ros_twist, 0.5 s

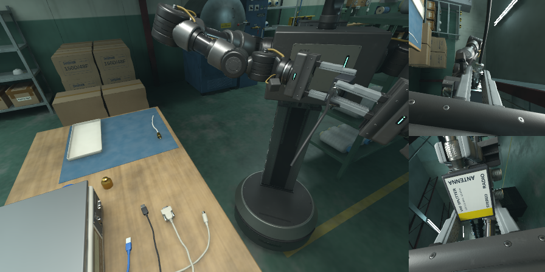R 442 5 341, 35 93 -7, 8 -10 -99, 55. L 525 -24 356, -26 -94 22, -2 23 97, 17. Camera 961 -151 513, -77 -29 -57, -34 94 -3

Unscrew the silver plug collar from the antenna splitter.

right_twist: {linear: {x: 0.000, y: 0.000, z: 0.000}, angular: {x: 0.00, y: 0.00, z: 0.00}}
right_gripper: {position: 0.045}
left_twist: {linear: {x: 0.000, y: -0.004, z: 0.008}, angular: {x: 1.68, y: -0.66, z: 0.19}}
left_gripper: {position: 0.000}
